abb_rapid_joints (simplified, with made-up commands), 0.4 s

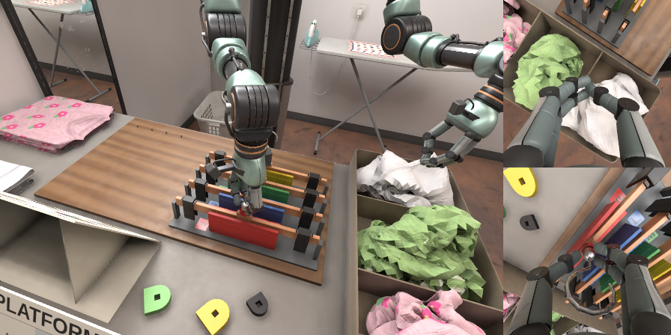R joints 30 0 61 0 -91 167, 576 -243 963, 0 -1 -100, -97 -23 0, 17, tips 0 -17 145, 12 17 146, -12 17 147. L joints 32 5 68 30 -100 3, 587 181 1046, 1 -42 -91, -100 0 -1, 0, tips 0 6 144, 12 -3 146, -12 -3 146. Torso joints 937. Base. Camera 952 -345 1397, -73 21 -64, 23 97 6
T_ROB_R: MoveAbsJ [30.2,0.4,60.8,0.1,-90.8,166.5], v10, fine, tool0;
T_ROB_R: g_MoveTo 17.2;
T_ROB_R: Set_thumb [0.0,-17.3,145.3];
T_ROB_R: Set_index [11.5,17.2,146.1];
T_ROB_R: Set_middle [-11.5,16.8,146.8];
T_ROB_L: MoveAbsJ [32.4,5.1,68.0,29.6,-99.8,2.6], v10, fine, tool0;
T_ROB_L: g_MoveTo 0.0;
T_ROB_L: Set_thumb [0.0,5.7,144.0];
T_ROB_L: Set_index [11.5,-3.1,146.2];
T_ROB_L: Set_middle [-11.5,-3.3,146.0];
Set_torso [937.0];
Set_base [0.0,0.0,0.0];

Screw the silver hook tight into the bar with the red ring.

T_ROB_R: MoveAbsJ [29.6,0.5,61.7,0.5,-91.2,128.5], v10, fine, tool0;
T_ROB_R: g_MoveTo 18.8;
T_ROB_R: Set_thumb [0.0,-17.9,145.3];
T_ROB_R: Set_index [11.5,17.4,146.1];
T_ROB_R: Set_middle [-11.5,17.7,146.8];
T_ROB_L: Set_thumb [0.0,5.4,143.5];
T_ROB_L: Set_index [11.5,-2.1,145.8];
T_ROB_L: Set_middle [-11.5,-2.1,145.5];
Set_base [-0.1,0.1,0.0];
